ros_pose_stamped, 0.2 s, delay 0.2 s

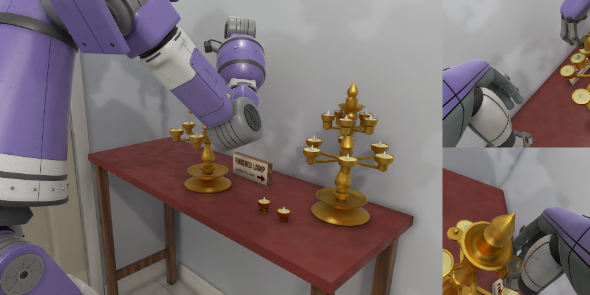R 510 -110 259, 4 4 -100, 72 69 6, 23, tips 15 27 124, 25 63 126, 5 65 125, -10 43 55. L 505 130 353, 1 0 -100, -83 56 0, 43, tips 15 -18 124, 24 -76 126, 7 -75 125, -10 -40 66. Base. Camera -406 -649 431, 82 49 -29, 51 -86 1
right_pose: {position: {x: 0.5100, y: -0.1103, z: 0.2590}, orientation: {x: 0.394, y: 0.919, z: 0.027, w: 0.011}}
right_gripper: {position: 0.0227}
right_thumb: {thumb_x: 0.0149, thumb_y: 0.0265, thumb_z: 0.1241}
right_index: {index_x: 0.0246, index_y: 0.0635, index_z: 0.1258}
right_middle: {middle_x: 0.0054, middle_y: 0.0650, middle_z: 0.1246}
right_ring: {ring_x: -0.0099, ring_y: 0.0427, ring_z: 0.0555}
left_pose: {position: {x: 0.5053, y: 0.1305, z: 0.3525}, orientation: {x: -0.468, y: 0.884, z: 0.000, w: 0.003}}
left_gripper: {position: 0.0427}
left_thumb: {thumb_x: 0.0148, thumb_y: -0.0177, thumb_z: 0.1244}
left_index: {index_x: 0.0239, index_y: -0.0755, index_z: 0.1256}
left_middle: {middle_x: 0.0066, middle_y: -0.0754, middle_z: 0.1249}
left_ring: {ring_x: -0.0099, ring_y: -0.0403, ring_z: 0.0657}
base: {forward: 0.0000, left: 0.0000, turn_left: 0.000}

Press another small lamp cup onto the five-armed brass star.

right_pose: {position: {x: 0.5101, y: -0.1105, z: 0.2594}, orientation: {x: 0.394, y: 0.919, z: 0.025, w: 0.009}}
right_gripper: {position: 0.0247}
right_thumb: {thumb_x: 0.0149, thumb_y: 0.0250, thumb_z: 0.1242}
right_index: {index_x: 0.0247, index_y: 0.0654, index_z: 0.1260}
right_middle: {middle_x: 0.0054, middle_y: 0.0664, middle_z: 0.1250}
right_ring: {ring_x: -0.0099, ring_y: 0.0420, ring_z: 0.0562}
left_pose: {position: {x: 0.5059, y: 0.1304, z: 0.3525}, orientation: {x: -0.468, y: 0.884, z: 0.000, w: 0.003}}
left_gripper: {position: 0.0426}
left_thumb: {thumb_x: 0.0149, thumb_y: -0.0178, thumb_z: 0.1244}
left_index: {index_x: 0.0239, index_y: -0.0757, index_z: 0.1258}
left_middle: {middle_x: 0.0057, middle_y: -0.0752, middle_z: 0.1249}
left_ring: {ring_x: -0.0099, ring_y: -0.0403, ring_z: 0.0658}
